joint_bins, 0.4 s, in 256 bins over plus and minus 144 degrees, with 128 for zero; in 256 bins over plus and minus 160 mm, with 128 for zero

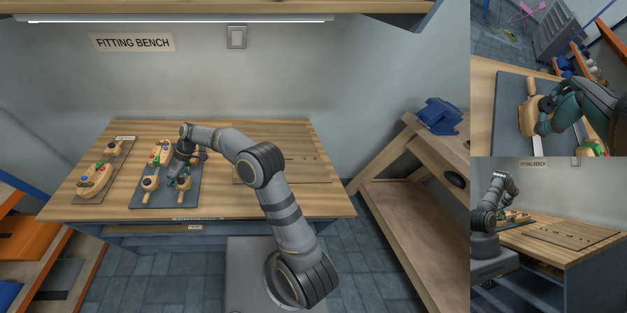R joints -27 45 19 70 25 71 -104, 367 380 56, 0 0 -100, -72 70 0, 22, tips 13 15 91, 13 63 92, 5 36 62. Torso joints 474. Base. Head 0 49. Camera 17 159 623, 65 0 -76, 0 -100 0

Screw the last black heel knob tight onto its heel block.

126 133 129 119 124 137 122 69 128 128 128 128 128 128 128 128 128 128 128 128 128 128 128
